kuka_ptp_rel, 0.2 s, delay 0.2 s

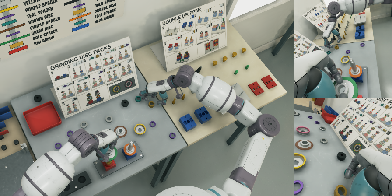R joints 111 66 -68 101 102 -65 -10, 741 -293 35, -13 13 -98, 70 71 0, 26, tips 24 26 133, 25 90 135, 8 55 93. L joints 143 53 -85 123 110 -67 16, 560 57 178, -20 1 -98, -50 86 11, 13, tips 25 -34 133, 26 -80 135, 9 -55 79. Torso joints 281. Base. Camera 86 334 1676, 36 -33 -87, -50 -86 11

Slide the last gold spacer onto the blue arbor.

R: PTP_REL {A1 -0.42, A2 -0.07, A3 -0.11, A4 -0.06, A5 -0.21, A6 0.38, A7 -0.16}
L: PTP_REL {A1 -0.73, A2 0.62, A3 0.17, A4 0.38, A5 -0.44, A6 1.29, A7 -0.36}
L: GRIP(0.0)
